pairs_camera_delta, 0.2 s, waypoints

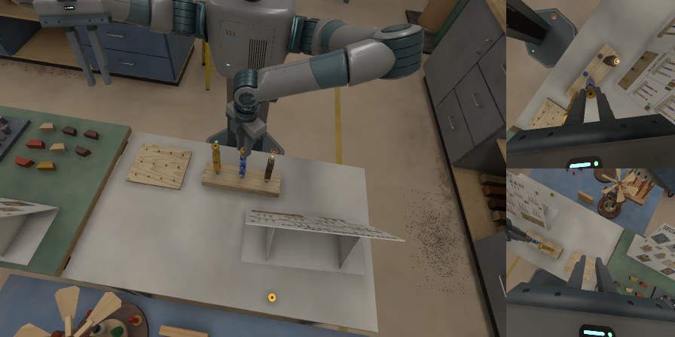R -372 -215 648, 2 81 59, -98 14 -16, 25. L -30 -62 873, -6 52 85, 64 68 -37, 24. Base. Camera 1756, 7 -52 -85

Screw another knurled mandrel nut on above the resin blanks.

R: position x=+0 y=+0 z=+0 | L: position x=-1 y=+2 z=+2 rotation rx=-2.5 ry=+19.7 rz=+32.4 grip=-24 | base forward=+0 left=+0 turn_left=+0.0
